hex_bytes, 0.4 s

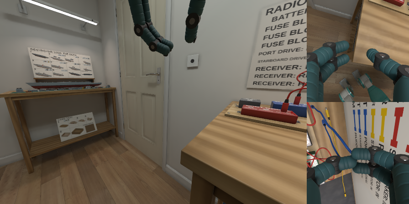R 651 -166 285, 34 88 33, 62 -47 63, 0, tips 0 -10 129, 12 0 130, -12 -1 130. L 39 -67 192, 47 82 33, 79 -21 -58, 26, tips 0 22 146, 12 -21 147, -12 -21 147. Base. Head 0 13. Camera 124, 0 22 98, 100 0 0

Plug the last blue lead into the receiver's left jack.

8AF9CE47968B8177FFFEE800800800800800800800800800800800800800800800CB3800800800800800800800800800800800800800800
